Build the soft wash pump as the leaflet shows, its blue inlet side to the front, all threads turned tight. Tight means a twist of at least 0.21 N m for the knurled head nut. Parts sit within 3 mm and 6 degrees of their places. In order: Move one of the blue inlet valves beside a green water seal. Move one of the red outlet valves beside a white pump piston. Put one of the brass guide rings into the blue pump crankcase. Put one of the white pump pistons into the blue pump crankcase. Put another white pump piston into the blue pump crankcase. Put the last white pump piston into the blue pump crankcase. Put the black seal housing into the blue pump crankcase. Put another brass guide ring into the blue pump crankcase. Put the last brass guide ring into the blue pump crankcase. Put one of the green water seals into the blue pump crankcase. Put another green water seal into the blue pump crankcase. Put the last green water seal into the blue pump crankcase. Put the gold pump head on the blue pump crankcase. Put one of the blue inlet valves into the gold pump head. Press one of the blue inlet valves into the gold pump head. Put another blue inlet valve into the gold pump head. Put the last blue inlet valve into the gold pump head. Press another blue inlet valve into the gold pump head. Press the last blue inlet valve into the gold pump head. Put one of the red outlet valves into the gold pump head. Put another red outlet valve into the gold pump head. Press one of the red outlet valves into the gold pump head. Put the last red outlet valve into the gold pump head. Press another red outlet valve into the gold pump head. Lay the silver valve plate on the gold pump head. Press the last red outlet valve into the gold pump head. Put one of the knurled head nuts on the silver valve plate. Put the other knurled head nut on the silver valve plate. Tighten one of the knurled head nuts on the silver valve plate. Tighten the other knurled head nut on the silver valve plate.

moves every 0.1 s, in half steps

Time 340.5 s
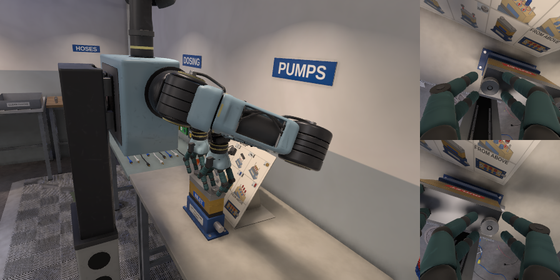C519 R511610442500600500582500443037t519473631i519527631m481526631r481473631e553551380 L494610471500600500577500436037t518527631i519473631m481473631r481527631e464545540

R497502494500384500500 L497504494500454500500
R497502485500426500500 L491504486
R496502478 L489502478
R496502473 L486502475
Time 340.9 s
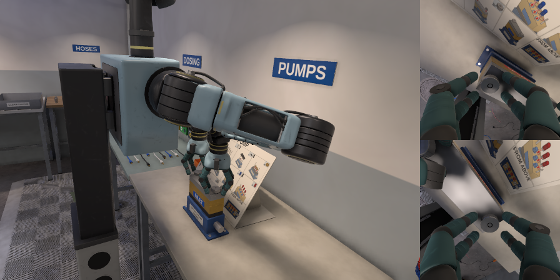C519 R510610440500600500600500490037t519473631i519527631m481526631r481473631e554548379 L493610470500600500588500453037t518527631i519473631m481473631r481527631e465547540

R497504476 L487502477
hold
hold
hold
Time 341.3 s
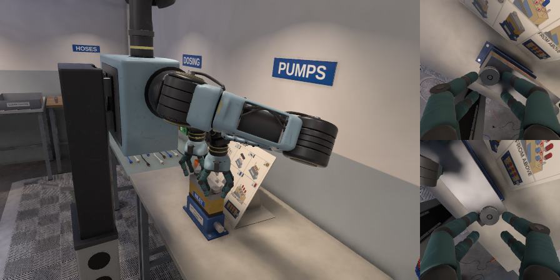C519 R510610437500600500600500492037t519473631i519527631m481526631r481473631e554548376 L491610467500600500588500453037t518527631i519473631m481473631r481527631e466547538

R499502502 L500504500
Rt500513500i500487500m500488500r500512500 Lt500488500i500512500m500511500r500488500
hold
Rt500512500i500487500m500488500r500513500 Lt500487500i500512500m500511500r500488500
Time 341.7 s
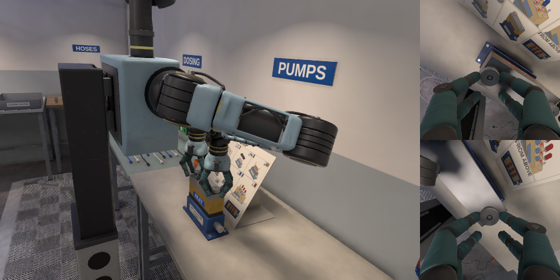C519 R510610437500600500600500491026t519479632i519521632m481519631r481480632e554548376 L492610467500600500588500453026t518521632i519478632m481480631r481520631e466547538

Rt500507497i500491496m500493497r500508497 Lt500494498i500509497m500506498r500493498
Rt500519490i500472485m500478487r500522487 Lt500481491i500528486m500522489r500478488
Rt500529483i500458472m500467476r500533476 L498504499500498500500t500471483i500543472m500535477r500465476
Rt500531482i500458471m500469477r500530477 Lt500468481i500546468m500534475r500466474
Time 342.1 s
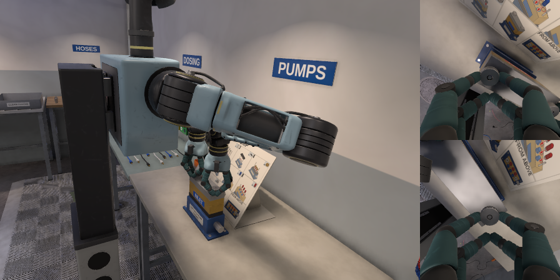C519 R510610437500600500600500491023t518480631i519519631m481505625r481495626e554548376 L492610467500600500588500453023t518519631i519480631m481494626r481505626e466548538

Ri500457470r500526480 Lt500466481i500547466m500529478r500471478
R498500504500510500500t500531483 L498500504500508500500
R495500504500524500500 L495500504500524500500i500547466
R493502505500540500500 L494502506501538498500
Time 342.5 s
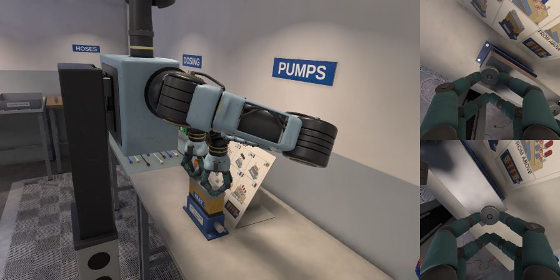C519 R510610437500600500599500487022t518481630i519519631m481505625r481495625e554548376 L491610467499600500586500449022t518518630i519480631m481495626r481504625e466547538

R493502505500548500500 L494502508501548498500
R493502505502542501500 L494502506501542498500
R495502504502528501500
L498500504500512500500
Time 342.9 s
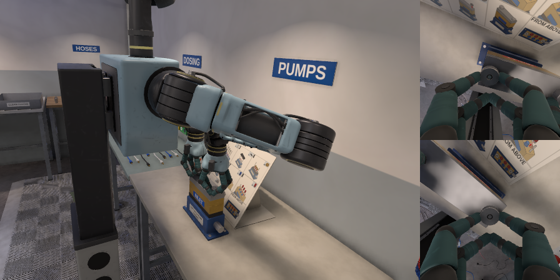C519 R509610437500600500594500465022t518481630i519519631m481505625r481495625e553550377 L490610468500600500572500431022t518518630i519480631m481495626r481504625e466546539

hold
hold
hold
R498500504500518500500 L498500504499516497500
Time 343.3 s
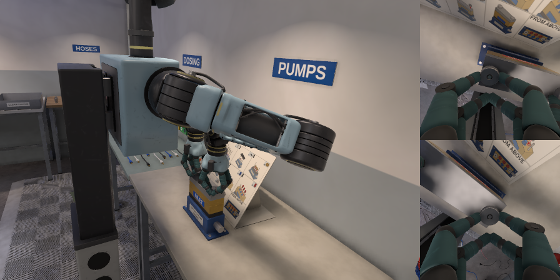C519 R509610437500600500593500463022t518481630i519519631m481505625r481495625e553550377 L490610468499600500571501430022t518518630i519480631m481495626r481504625e466546539

R495500504500534500500 L497500505499532497500
R494500506501546498500 L496500507500546500500
R494500506501548498500 L496500507500548500500
R496500507501536498500 L499500506500534500500
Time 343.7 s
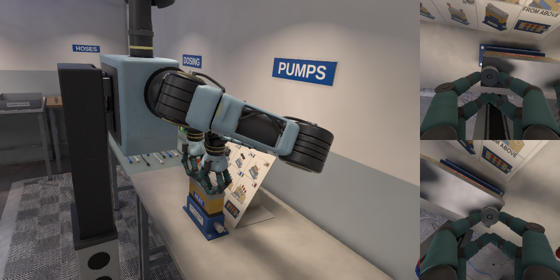C519 R508610438500600500584500445022t518481630i519519631m481505625r481495625e553551377 L490610468499600500555500416022t518518630i519480631m481495626r481504625e466545539

L500500504
L501500503501508498500
R501500503i499457469
hold
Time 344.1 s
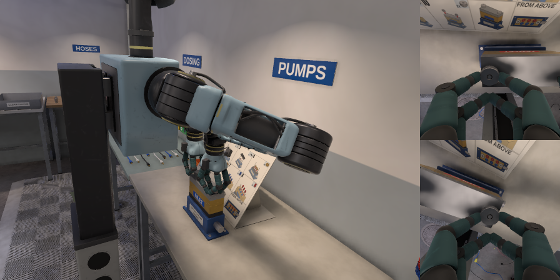C519 R507610438500600500579500438022t518481630i519519631m481505625r481495625e553552378 L489610469499600500548500412022t518518630i519480631m481495626r481504625e466544540

hold
R500500504502518501500e505482503 L500500504498516499500
R497500505502534501500 L499502506498532499500e498466508
R496500507500546500500 L500502509498544499500
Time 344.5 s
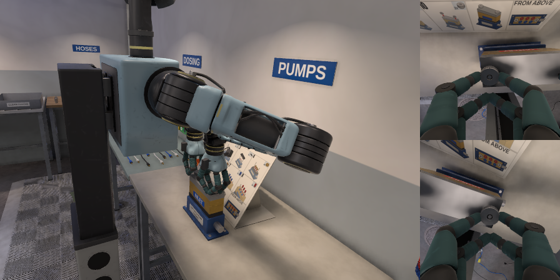C519 R507610438500600500574500433022t518481630i519519631m481505625r481495625e553552378 L489610469500600500541500409022t518518631i519480631m481495626r481504625e465543540

R495500509500548500500 L498502508501548498500
R498500508501536498500 L499500506501536498500
R500500504501522498500
Ri499457469
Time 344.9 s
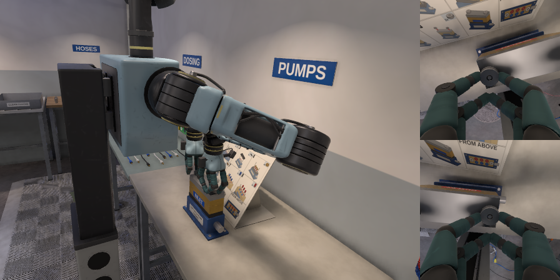C519 R506610439500600499559500419022t517481630i519519631m481505625r481495625e552553379 L489610470500600500521500402021t519518630i519480631m481495626r481504625e466541540

Ri499457469
Ri499457469
Ri498457469
R501500503502512501500i498457469 L499500502500510500500
R500500504502526501500i498457469 L500500504500524500500
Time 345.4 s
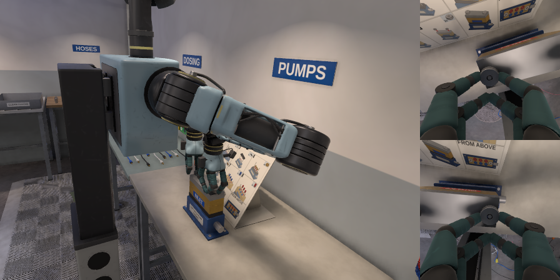C519 R506610439500600499557500418022t517481630i519519631m481505625r481495625e552554379 L489610470500600500519500402021t519518630i519480631m481495626r481504625e466541540

R499500506501540498500i498457469 L499500506500538500500t500468482i499547465
R500500509501550498500i498457469 L498500508498548499500
R500500509501544498500i498457469 L499500506498542499500
R502500505501530498500i498457469 L500500504498528499500
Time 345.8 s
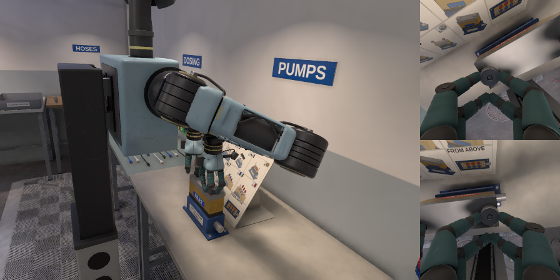C519 R506610440500600500537500407022t517481630i519519631m481505625r481495625e552555379 L489610471500600500497500400021t520518630i519480631m481495626r481504625e465540541

Ri498457469
Rt502530484i498457469
Ri498457469 L500500500501502498500
Ri498457469
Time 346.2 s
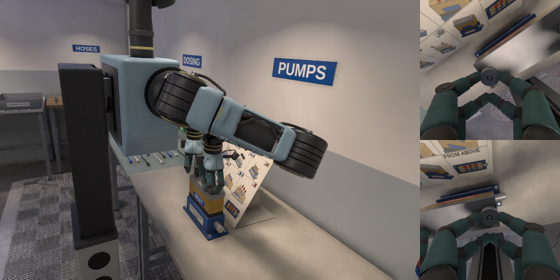C519 R506610441500600500532500405022t518481630i519519631m481505625r481495625e552556380 L489610472500600500491500400021t520518630i519480631m481495626r481504625e465539541

Ri498457469
R500500500500504500500i498457469 L500500500500504500500
R501500503500518500500i498457469 L501500503500518500500
R499500506500534500500i498457469 L502502505500532500500
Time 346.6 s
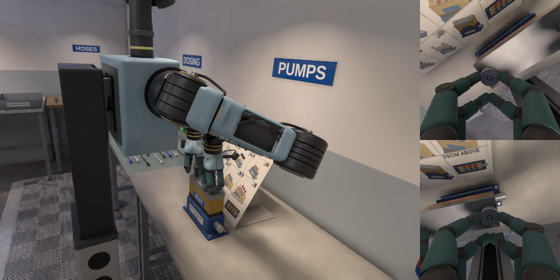C519 R506610441500600500530500404022t519481630i519519631m481505625r481495625e551556380 L489610472499600500489500401021t520518630i519480631m481495626r481504625e465539541

R498500508500546500500t500530484i498457469 L501502507500544500500
R498500508500550500500i498457469 L501502507498548499500
R499500506500538500500i498457469 L502500505498536499500
Ri498457469
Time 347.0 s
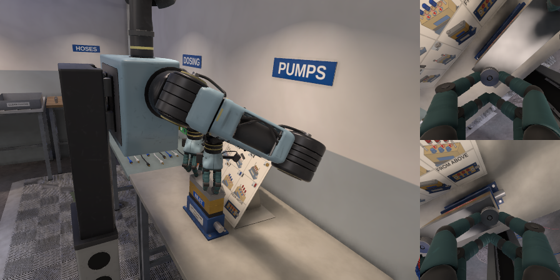C519 R506610442499600500506500400022t518481630i519519631m481505625r481495625e551558380 L489610473499600500466500406021t520518630i519481631m481495626r481504625e464538542

Ri498457469
Ri497457469 L500502500501504498500
Ri497457469
Ri497457469
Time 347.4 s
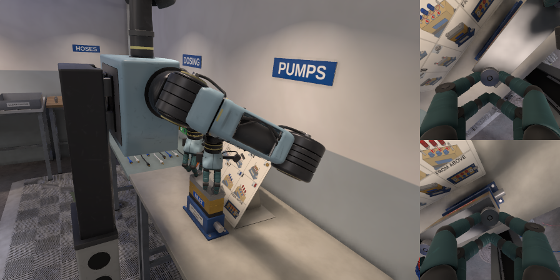C519 R506610442499600500503500400022t518481630i519519631m481505625r481495625e551558380 L489610473500600500463500407021t520518630i519480631m481495626r481504625e464538542

Ri497457469
Ri497457469
Ri497457469 Lt498468483i501547465
Ri497457469 Li501547465
Ri497457469 Li501547465
R497498501i497457468 Li502547465
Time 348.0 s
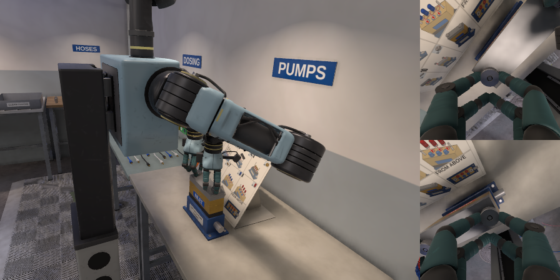C519 R506610442499600500503500400022t518481630i519519631m481505625r481495625e551558380 L490610473500600500463500407021t519518631i519481631m481495626r481504625e465538542

Ri497457468 Li502547465
Ri497457468 Li502547465
Ri497457468 Li502547465
Ri497457468 Li502547465
R499500502501512498500i497457468 L499500502500510500500i502547465
R498500504501526498500i497457468 L500500504500526500500i502547464
R499500506501540498500t502530484i496457468 L502500505500540500500i502547464
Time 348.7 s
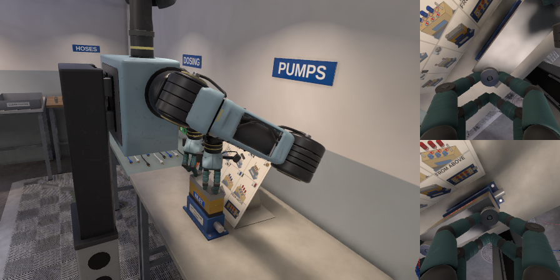C519 R506610442500600500498500400022t517481630i519519631m481505625r481495625e551558380 L490610473500600500459500409021t519518631i519481631m481495626r481504625e465537542

R500500509500550500500i496457468 L503500506500550500500i502547464
R501500507500544500500i496457468 L503500506498544499500i502547464
R500500504500530500500i496457468 L503500504498530499500i502547464
Ri496457468 Li502547464
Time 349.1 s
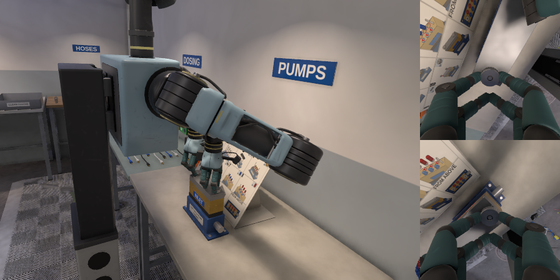C519 R506610443499600500476500403022t518481630i519519631m481505625r481495625e550560381 L490610474500600500440500420022t520519631i519481631m481495626r481504625e464536542

Ri496457468 Li502547464
Ri496457468 Li502547464
Ri496457468 Li503547464
Ri496457468 L497500501500504500500i503547464
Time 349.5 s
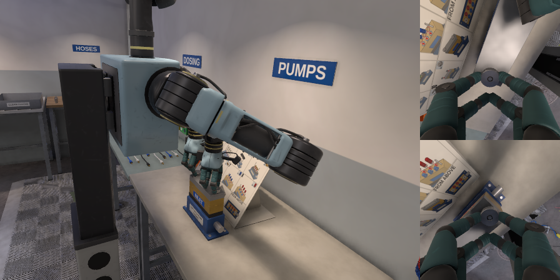C519 R506610443499600500474500403022t518481630i519519631m481505625r481495625e550560381 L491610474500600500438500422021t519519631i519481631m481495626r481504625e464536542

Ri496457468 L498502504500518500500i503546465
Ri496457468 L499502506500532500500i503546465
Ri496457468 L500502509500544500500i503546465
Ri496457468 L500502509500546500500i503546466
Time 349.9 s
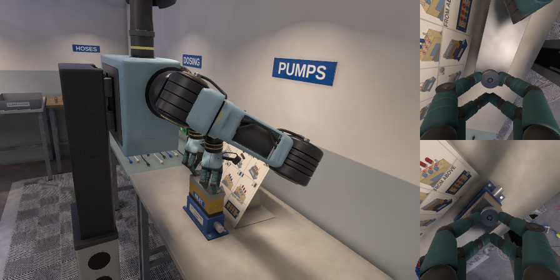C519 R506610443499600500475500403022t518481630i519519631m481505625r481495625e550560381 L491610474500600500427500431020t519518631i519482630m481495626r481504625e465535542

Ri496457468 L498502508500536500500i503545466
Ri496457468 Li503545466
Ri496457468 Li503545466
Ri496457468 Li503545466
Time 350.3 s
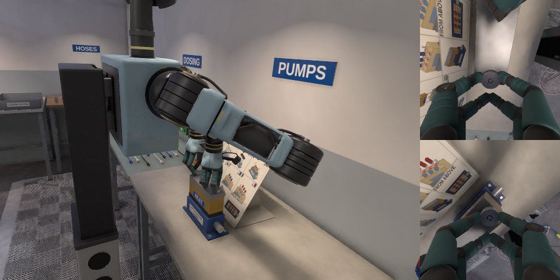C519 R506610443499600500475500403022t518481630i519519631m481505625r481495625e550560381 L492610474500600500418500443020t520518631i519482630m481495626r481504625e465535542

Ri496457468 Li503545466
Ri496457468 Li503545466
R499500502499512497500i496457468 Lt499483494i502526487m500516491r500484491
R500500504499528497500i496457468 Lt500501500i500499500m500499500r500499500
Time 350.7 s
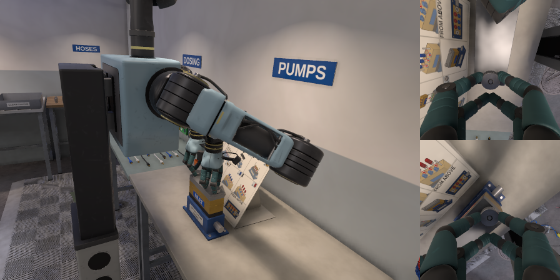C519 R506610443499600501472500404022t518480630i519519631m481505625r481495625e550560381 L492610474500600500418500443020t520518631i519482630m481494626r481504626e465535542

R499500506498534499500i496457468 L491500509t500503500i500497500m500498500r500502500
R500500504498528499500i496457468 Lt500504500i500496500m500496500r500504500
Rt501516494i497475488m500486492r500514492 L494492508t499507500i500493500m500490502r500513502
Rt500499500i500499500m500499500r500499500 L495478513t499507500i500493500m500486504r500515504
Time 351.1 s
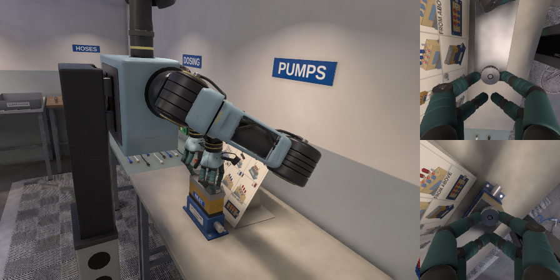C519 R506610444500600500461500408023t518480630i519520631m481505625r481495626e549561381 L491609476500600500418500443033t520525631i519476631m481488627r481512627e464534542

R499498502t500498500i500502500m500502500r500498500 L490472536t499504500i500496500m500486504r500515504
R497498501t500496500i500503500m500504500r500496500 L481476569t499500500m500490503r500511503e412458541
R504490497t500494500i500506500m500511502r500489502 L474488600m500494501e380462547
R514474491t500493500i500506500m500514504r500486504 L469494617m500496501r500504501e353470546
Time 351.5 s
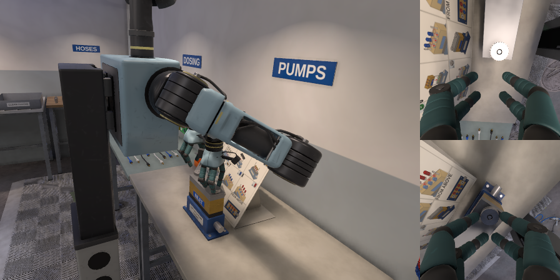C519 R507608444500600500459500409033t518475631i519524631m481512627r481488627e549561381 L488605487500600500417500444037t519527631i519473631m481476631r481524631e452530548

R538462475t500497500i500504500m500514504r500486504 L466498618e348476534
R569458455i500501500m500511503r500489503 L467500609r500502500
R594458439m500507502 L473508585
R608454429m500505501r500496501 L481520556
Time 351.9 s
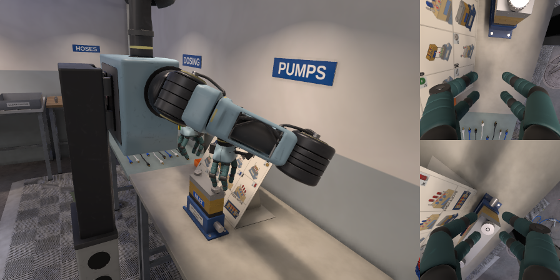C519 R518601437500600500459500409038t518473631i519527631m481524630r481476630e551555370 L483605505500600499417500444037t519527631i519473631m481474631r481526631e430529552

R608452429m500503501 L490524531
R603452435
R585466448r500499500 L499510506
R561488462
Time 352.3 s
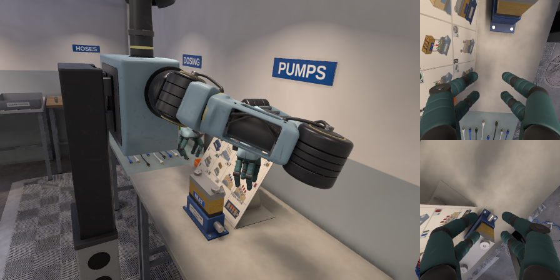C519 R534594427500600500459500409038t518473631i519527631m481526631r481474631e548546353 L482607508500600500417500444037t519527631i519473631m481474631r481526631e426530552

R536504476
R517510489
hold
hold
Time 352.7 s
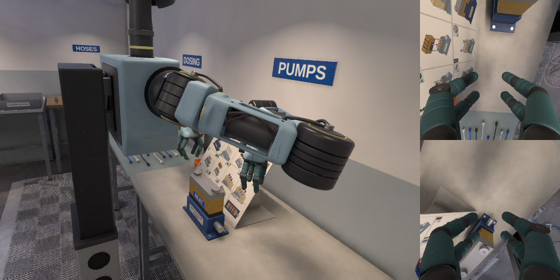C519 R538594425500600500459500409038t518473631i519527631m481526631r481474631e547544349 L482607508500600500417500444037t519527631i519473631m481474631r481527631e426530552

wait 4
R499504497
hold
hold
R498504499
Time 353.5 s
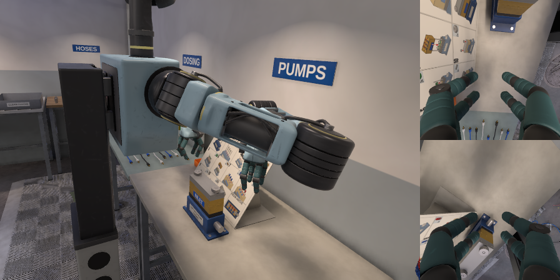C519 R538595425500600500459500409038t518473631i519527631m481526631r481474631e546544349 L482607508500600500417500444037t519527631i519473631m481474631r481527631e426530552

hold
hold
hold
hold
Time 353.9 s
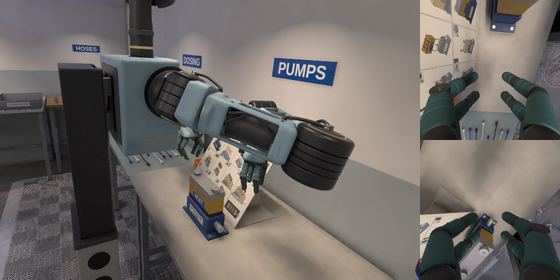C519 R538595425500600500459500409038t518473631i519527631m481526631r481474631e547544349 L482607508500600500417500444037t519527631i519473631m481474631r481527631e426530552

hold
hold
hold
hold
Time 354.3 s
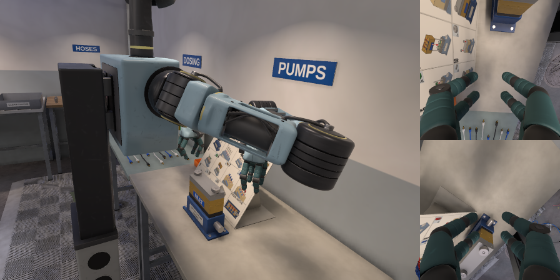C519 R538595425500600500459500409038t518473631i519527631m481526631r481474631e547544349 L482607508500600500417500444037t519527631i519473631m481474631r481527631e426530552

done
